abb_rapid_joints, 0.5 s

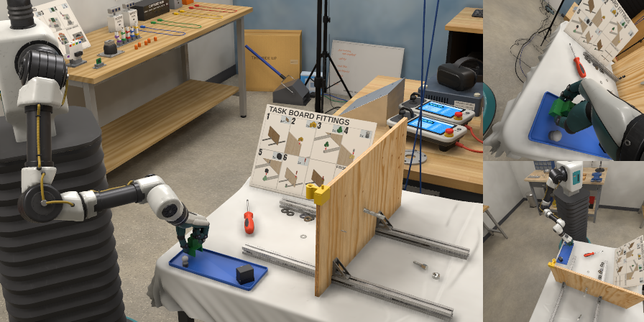R joints -20 29 109 43 -53 -27, 330 -302 794, 0 0 -100, 86 50 0, 28, tips 16 26 124, 24 69 125, 6 69 125, -10 41 58, -21 40 52. Torso joints 438. Base. Camera -103 -1890 1853, 32 84 -44, 93 -37 -3
MoveAbsJ [-20.0,28.9,109.5,42.5,-53.0,-26.6], vmax, fine, tool0;
g_MoveTo 27.8;
Set_thumb [15.5,26.2,124.2];
Set_index [24.5,68.9,125.3];
Set_middle [6.3,69.1,125.1];
Set_ring [-9.6,40.8,57.7];
Set_little [-21.1,39.9,52.4];
Set_torso [437.8];
Set_base [0.0,0.0,0.0];

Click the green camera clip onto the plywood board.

MoveAbsJ [-12.4,31.2,108.8,43.5,-57.5,-24.6], vmax, fine, tool0;
g_MoveTo 12.9;
Set_thumb [20.4,66.9,105.1];
Set_index [21.3,46.2,117.3];
Set_middle [5.3,48.3,115.8];
Set_ring [-10.5,42.2,56.0];
Set_little [-21.3,41.5,51.0];
Set_base [-0.1,-0.1,0.0];
